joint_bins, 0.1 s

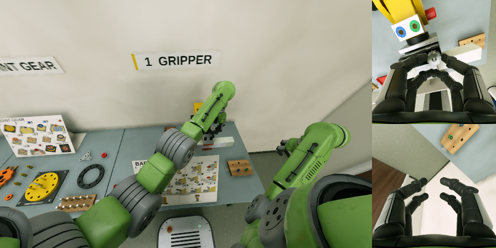R joints 50 -37 95 66 47 -130 -43, 354 -521 1064, 22 -26 -94, 77 64 0, 24, tips 19 -20 147, 18 20 147, -18 20 147, -18 -20 146. L joints -41 49 40 13 49 -132 159, 529 -194 1061, -3 2 -100, -35 -94 -1, 22, tips 19 19 146, 18 -19 146, -18 -5 145, -18 5 145. Torso joints 770. Base. Camera 112 -10 1614, 65 -6 -76, -9 -100 0

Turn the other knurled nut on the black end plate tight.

128 128 128 128 128 128 128 49 128 128 128 128 128 128 128 128 128 128 128 128 128 129 122 135 128 123 90 16 128 129 129 128 127 129 128 127 129 128 129 129 128 128 128 128
